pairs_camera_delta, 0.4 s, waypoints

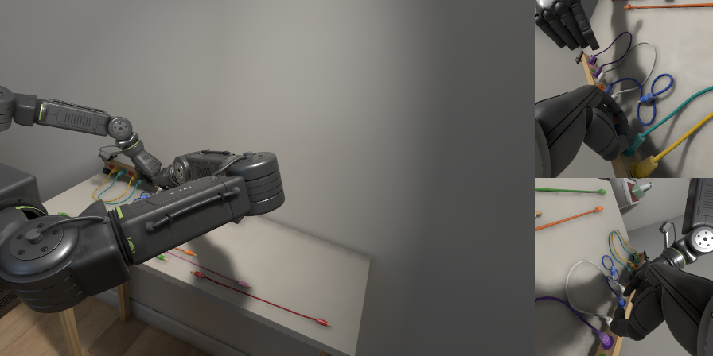R -275 42 985, 1 53 85, -91 -34 22, 10, tips 14 23 90, 14 56 92, 6 37 62, -8 34 56, -18 32 49. L -380 20 1086, -15 68 72, -90 -40 19, 0, tips 14 -32 88, 16 -44 91, 5 -38 53, -8 -37 47, -18 -36 43. Base. Camera 647, 16 -85 -50

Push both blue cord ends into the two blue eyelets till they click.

R: position x=+0 y=+0 z=+0 rotation rx=-0.2 ry=+0.0 rz=-0.2 grip=+1 thumb thumb_x=+0 thumb_y=+0 thumb_z=+0 index index_x=+0 index_y=+0 index_z=+0 middle middle_x=+0 middle_y=+0 middle_z=+0 ring ring_x=+0 ring_y=+0 ring_z=+0 little little_x=+0 little_y=+0 little_z=+0 | L: position x=-4 y=+5 z=-10 rotation rx=+3.7 ry=+3.6 rz=-4.5 grip=+8 thumb thumb_x=+1 thumb_y=+9 thumb_z=+2 index index_x=-1 index_y=-7 index_z=+1 middle middle_x=+0 middle_y=+0 middle_z=+0 ring ring_x=+0 ring_y=+0 ring_z=+0 little little_x=+0 little_y=+0 little_z=+0 | base forward=+0 left=+0 turn_left=+0.0
